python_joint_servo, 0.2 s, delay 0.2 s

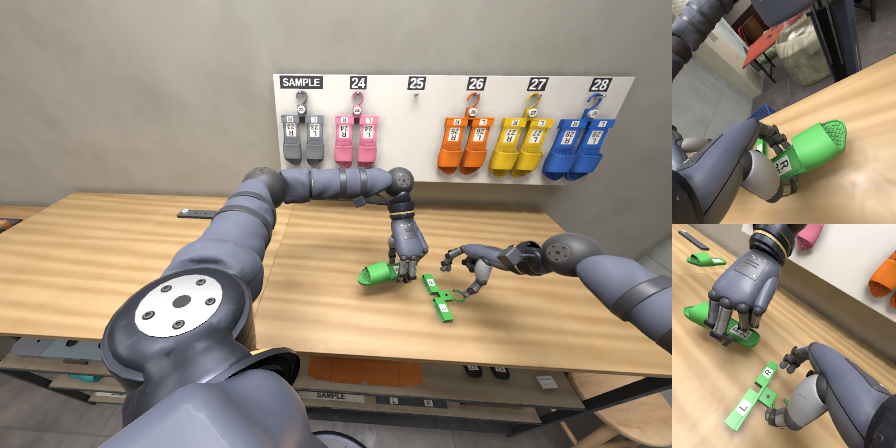R joints 87 11 -95 71 107 -47 -4, 556 115 74, -24 13 -96, 47 88 0, 62, tips 15 8 124, 23 85 125, 6 85 125, -10 40 66, -21 39 60. L joints 80 55 -84 90 121 -84 -86, 473 233 72, -1 0 -100, 48 87 0, 40, tips 15 -19 124, 24 -74 125, 6 -74 125, -10 -43 56, -22 -41 51. Torso joints 665. Base. Head 48 40. Camera 108 63 536, 51 57 -64, 74 -67 0
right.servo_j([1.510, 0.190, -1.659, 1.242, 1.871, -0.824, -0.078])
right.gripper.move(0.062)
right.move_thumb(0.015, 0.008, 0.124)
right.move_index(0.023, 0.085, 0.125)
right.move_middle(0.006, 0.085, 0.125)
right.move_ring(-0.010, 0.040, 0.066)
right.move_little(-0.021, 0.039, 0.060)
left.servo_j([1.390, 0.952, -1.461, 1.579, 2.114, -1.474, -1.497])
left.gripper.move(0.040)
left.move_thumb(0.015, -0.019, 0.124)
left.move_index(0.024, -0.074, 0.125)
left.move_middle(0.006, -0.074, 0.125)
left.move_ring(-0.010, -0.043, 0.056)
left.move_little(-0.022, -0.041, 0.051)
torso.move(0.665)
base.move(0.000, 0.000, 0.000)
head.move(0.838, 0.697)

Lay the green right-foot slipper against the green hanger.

right.move_little(-0.021, 0.039, 0.059)
left.servo_j([1.386, 0.828, -1.460, 1.464, 2.097, -1.551, -1.613])
left.gripper.move(0.025)
left.move_thumb(0.015, -0.032, 0.122)
left.move_index(0.023, -0.068, 0.124)
left.move_middle(0.006, -0.068, 0.124)
left.move_ring(-0.010, -0.042, 0.056)
left.move_little(-0.021, -0.041, 0.051)
base.move(0.000, 0.000, 0.001)
head.move(0.836, 0.697)
